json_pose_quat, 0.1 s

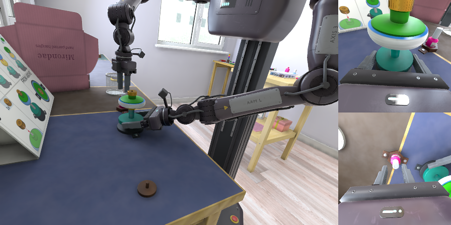R 395 -294 947, -1 0 -100, -19 98 0, 37. L 442 -126 877, 60 -74 -31, -78 -63 0, 90. Base. Camera 720 385 1173, -61 -68 -40, -77 62 12
{"right": {"position": [0.395, -0.294, 0.947], "rotation": [0.004, 0.093, -0.996, -0.002], "gripper": 0.037}, "left": {"position": [0.442, -0.126, 0.877], "rotation": [0.251, 0.730, -0.350, 0.530], "gripper": 0.090}, "base": [0.000, 0.000, 0.000]}

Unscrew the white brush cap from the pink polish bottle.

{"right": {"position": [0.396, -0.294, 0.944], "rotation": [0.003, 0.094, -0.996, -0.002]}, "left": {"position": [0.442, -0.127, 0.877], "rotation": [0.253, 0.730, -0.349, 0.530], "gripper": 0.084}}
